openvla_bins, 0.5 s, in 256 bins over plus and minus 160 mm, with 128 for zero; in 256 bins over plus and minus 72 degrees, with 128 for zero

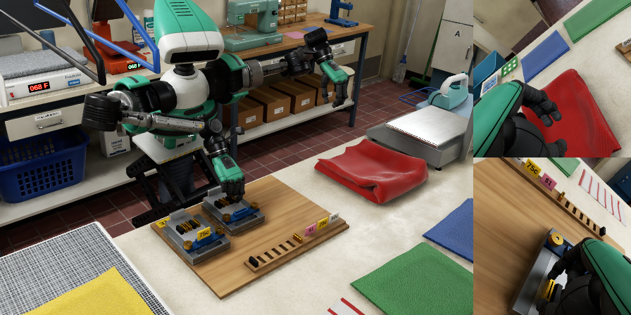R -10 120 1446, -2 87 50, 60 41 -69, 16, tips 15 25 124, 15 68 125, 7 45 62, -10 43 56, -22 42 51. L 323 -190 1576, -1 87 49, -67 -37 64, 24, tips 15 -28 124, 24 -66 125, 7 -66 125, -10 -40 66, -22 -39 60. Base. Camera 870, 2 -87 -49

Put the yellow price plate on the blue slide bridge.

129 118 122 128 128 128 52 128 125 128 128 130 128 128 127 136 128 126 132 127 128 131 128 128 128 128 128 128 63 128 128 128 128 128 128 128 128 128 128 128 128 128 128 128 128 128 128
